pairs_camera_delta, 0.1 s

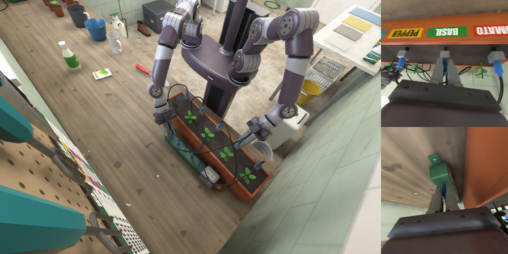R -96 29 858, 26 86 44, 82 -44 37, 12. L 226 67 763, -60 61 51, 42 79 -45, 12. Base. Camera 1700, 10 -53 -84

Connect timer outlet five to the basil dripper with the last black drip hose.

R: position x=+0 y=+3 z=+2 rotation rx=-0.1 ry=+0.0 rz=+0.0 grip=-12 | L: position x=-1 y=+1 z=+1 rotation rx=+0.1 ry=+0.1 rz=+0.0 grip=-12 | base forward=+0 left=+0 turn_left=+0.0
